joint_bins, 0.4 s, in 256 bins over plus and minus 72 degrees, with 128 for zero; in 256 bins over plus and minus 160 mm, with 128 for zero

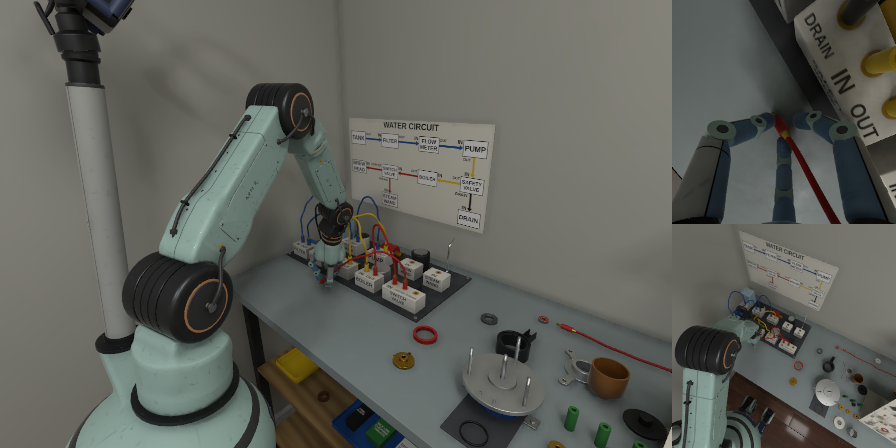R joints -19 36 105 25 28 60, 448 227 26, 1 26 -96, 45 -86 -23, 24, tips 0 -20 147, 17 10 147, -17 10 147. Torso joints 274. Base. Camera -151 -512 590, 62 69 -38, 73 -68 -5

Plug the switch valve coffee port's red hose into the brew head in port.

128 128 128 128 128 128 23 128 132 128 124 126 128 132 125 128 128 128 128 128
